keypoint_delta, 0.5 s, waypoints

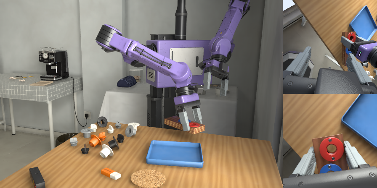R 201 347 1014, 22 94 -27, -78 0 -63, 64. L 311 231 1131, -17 87 -47, -85 -37 -38, 86. Camera 406, 0 21 98, 100 0 0

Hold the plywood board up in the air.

R507482489478500456468500515 L482504492490509520508493482
